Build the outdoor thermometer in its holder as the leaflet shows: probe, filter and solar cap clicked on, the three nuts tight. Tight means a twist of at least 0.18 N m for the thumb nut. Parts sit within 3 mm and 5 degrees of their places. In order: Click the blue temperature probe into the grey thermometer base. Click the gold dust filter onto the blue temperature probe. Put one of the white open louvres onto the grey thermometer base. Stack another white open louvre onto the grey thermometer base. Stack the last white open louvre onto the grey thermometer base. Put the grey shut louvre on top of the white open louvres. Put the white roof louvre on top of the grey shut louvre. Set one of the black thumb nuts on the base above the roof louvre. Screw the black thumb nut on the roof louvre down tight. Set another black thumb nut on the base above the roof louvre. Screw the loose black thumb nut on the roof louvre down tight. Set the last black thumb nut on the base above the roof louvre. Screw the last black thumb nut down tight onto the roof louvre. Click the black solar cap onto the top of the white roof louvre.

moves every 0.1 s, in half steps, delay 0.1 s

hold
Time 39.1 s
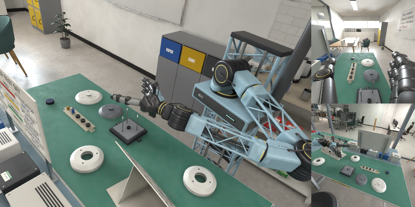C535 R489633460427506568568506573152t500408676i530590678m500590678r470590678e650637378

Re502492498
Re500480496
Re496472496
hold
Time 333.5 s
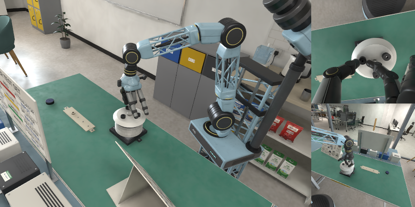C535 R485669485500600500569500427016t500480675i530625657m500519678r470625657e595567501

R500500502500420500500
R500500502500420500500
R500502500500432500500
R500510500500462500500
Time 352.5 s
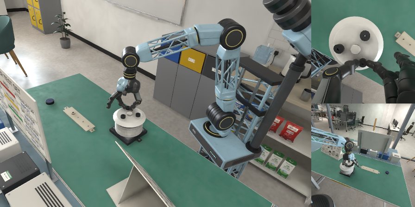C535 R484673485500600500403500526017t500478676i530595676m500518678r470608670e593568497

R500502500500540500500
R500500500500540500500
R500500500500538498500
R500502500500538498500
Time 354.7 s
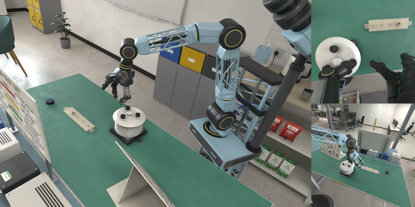C535 R467664491478598499439487579041t500466676i530612666m500531678r470612667e595567498

R420506528492516547500m500509500r500510492
R416508532492518547500t500495500i500505496r500508493
R405510537491518539500r500505496
R395512538490520527500i500501499
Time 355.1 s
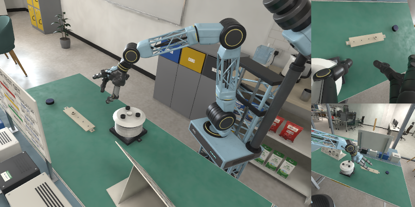C535 R448665498448586498456475586061t500457676i530624657m500541678r470623659e591568498

R385516541491520517500
R385516541491520511500e404534497
R383516541488520507500i500503497e400540502
R383518543488520507500e398546502
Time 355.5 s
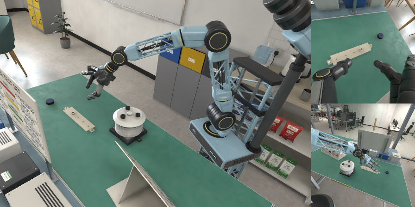C535 R423668507440580501471478593061t500456676i530622660m500541678r470624657e571575497

R383522541490520505500e396552500
R385524541490520501500e394562504
R392526536490518497500e397568522
R400526534489516493500e401574542
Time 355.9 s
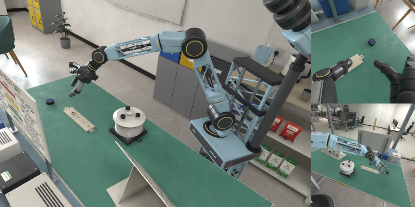C535 R398673516441581503486485598061t500456676i530622659m500541678r470624657e547589499

R406530535489516493500e403580543
R408540535488516495500e408586533
R414548531490514499500e416588530
R428558528492510501500
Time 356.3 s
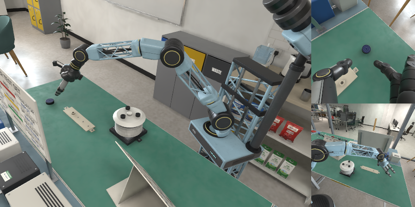C535 R378681523447584503497494600061t500456676i530622659m500541678r470624657e527608507

R445560520494506502500
R469548510
R490530503500502502500
R500514500500502502500
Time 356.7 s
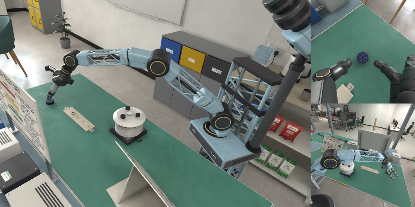C535 R368692526447585503501497600061t500456676i530622659m500541678r470624657e519618509

hold
hold
hold
hold
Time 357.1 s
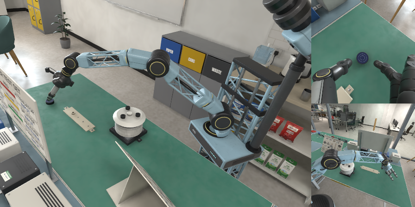C535 R368693526446584503502497600061t500456676i530622659m500541678r470624657e519618509

R498508500
R494516500
R490528501
R486534501
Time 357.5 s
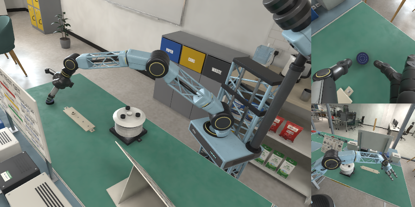C535 R367697526446584503502497600061t500456676i530622659m500541678r470624657e517620509

R486536501
R488530501
R492520501
R494516500
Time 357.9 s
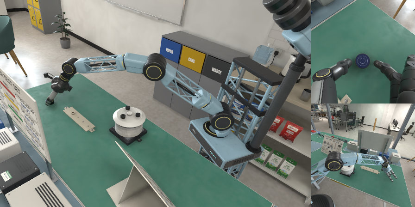C535 R364703526446584503501497600061t500456676i530622659m500541678r470624657e514625510

R496508500
hold
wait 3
R500502500t500502500i500502498m500498500
Rt500505500m500495500
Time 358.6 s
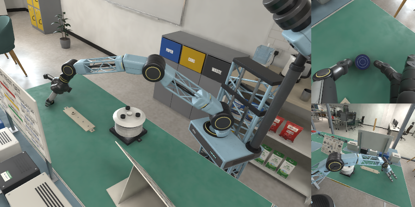C535 R364704527446584503502497600061t500456676i530622659m500541678r470624657e514626510

R500502500t500509500m500491500
Rt500511500i500503497m500489500
Rt500501500m500498500
Rt500506499i500502498m500491498r500497502
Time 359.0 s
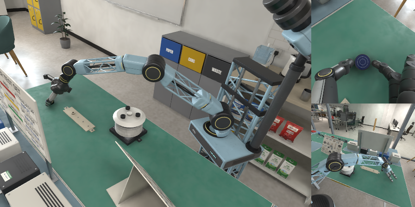C535 R363705526446584503502498600044t500464676i530621660m500532678r470624657e514626510

Rt500511497i500498501m500483495r500494505
Rt500516496i500495504m500477493r500493506
R500490500i500493505r500492506
R504478500t500516496i500495504r500492506
